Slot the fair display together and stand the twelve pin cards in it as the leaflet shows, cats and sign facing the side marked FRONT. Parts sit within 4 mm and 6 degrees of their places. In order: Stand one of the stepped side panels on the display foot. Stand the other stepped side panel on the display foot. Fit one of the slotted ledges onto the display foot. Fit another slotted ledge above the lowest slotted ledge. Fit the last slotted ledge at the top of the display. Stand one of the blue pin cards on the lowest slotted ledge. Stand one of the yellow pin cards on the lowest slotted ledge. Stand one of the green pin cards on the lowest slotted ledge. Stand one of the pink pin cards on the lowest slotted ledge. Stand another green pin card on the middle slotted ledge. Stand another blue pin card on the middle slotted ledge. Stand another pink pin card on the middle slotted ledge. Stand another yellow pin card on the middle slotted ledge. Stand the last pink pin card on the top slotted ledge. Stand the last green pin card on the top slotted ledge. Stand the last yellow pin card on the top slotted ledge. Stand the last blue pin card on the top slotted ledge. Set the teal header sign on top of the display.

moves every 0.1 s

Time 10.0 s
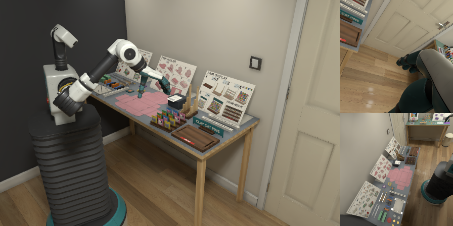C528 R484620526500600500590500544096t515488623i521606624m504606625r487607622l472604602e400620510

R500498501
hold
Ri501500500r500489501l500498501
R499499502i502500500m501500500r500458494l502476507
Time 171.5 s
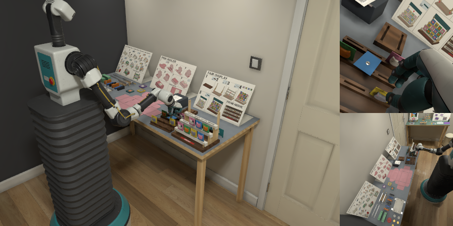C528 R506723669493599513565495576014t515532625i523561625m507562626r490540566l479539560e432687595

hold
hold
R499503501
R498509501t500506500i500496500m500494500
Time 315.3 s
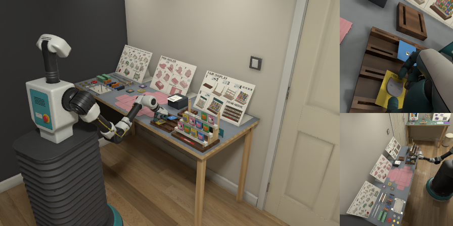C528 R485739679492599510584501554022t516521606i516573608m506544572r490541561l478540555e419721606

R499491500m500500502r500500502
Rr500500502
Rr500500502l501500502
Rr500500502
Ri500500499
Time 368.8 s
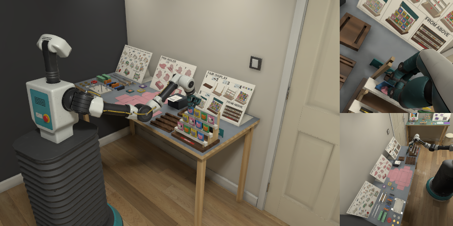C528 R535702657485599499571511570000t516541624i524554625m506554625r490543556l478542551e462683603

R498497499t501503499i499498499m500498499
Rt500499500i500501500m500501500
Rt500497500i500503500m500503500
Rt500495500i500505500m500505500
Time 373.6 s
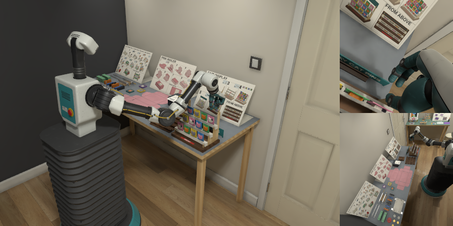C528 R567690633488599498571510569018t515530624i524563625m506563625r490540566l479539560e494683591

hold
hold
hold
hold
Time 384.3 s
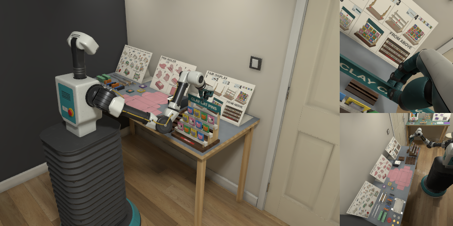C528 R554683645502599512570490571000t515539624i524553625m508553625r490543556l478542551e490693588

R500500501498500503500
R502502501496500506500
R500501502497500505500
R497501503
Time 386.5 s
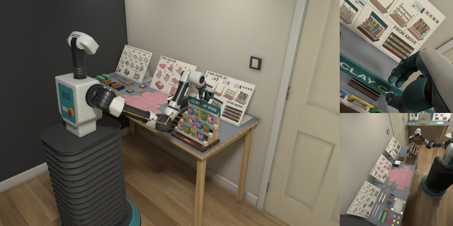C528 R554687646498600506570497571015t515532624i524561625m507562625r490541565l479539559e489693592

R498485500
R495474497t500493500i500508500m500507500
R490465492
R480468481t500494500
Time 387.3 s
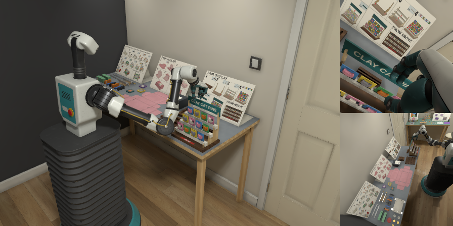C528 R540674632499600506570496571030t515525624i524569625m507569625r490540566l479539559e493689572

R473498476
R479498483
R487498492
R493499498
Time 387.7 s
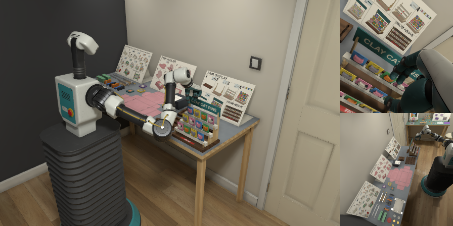C528 R532674624499600506570497571030t515525624i524569625m507569625r490540566l479539559e491677546

hold
hold
hold
hold
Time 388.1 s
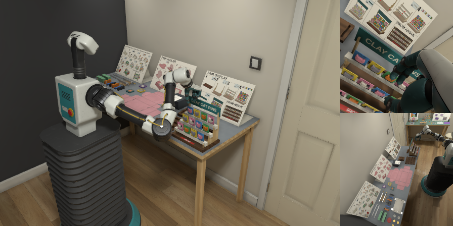C528 R532675625498600506570497571030t515525624i524569625m507569625r490540566l479539559e491676545

hold
hold
R500498502
hold
R499498502
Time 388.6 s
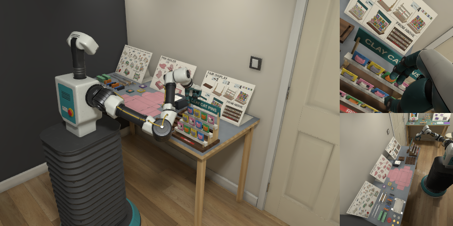C528 R532675625498600506570497571030t515525624i524569625m507569625r490540566l479539559e491677546

hold
hold
hold
hold
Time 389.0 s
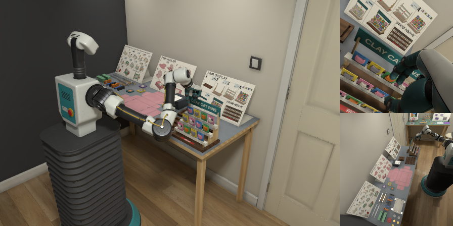C528 R532675625498600506570497571030t515525624i524569625m507569625r490540566l479539559e491677546

hold
hold
hold
hold
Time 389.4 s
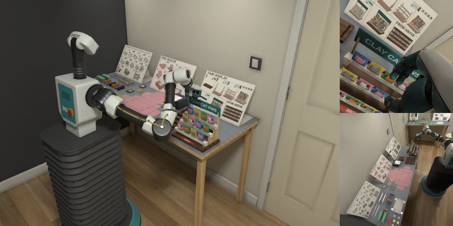C528 R532675625498600506570497571030t515525624i524569625m507569625r490540566l479539559e491677546

done
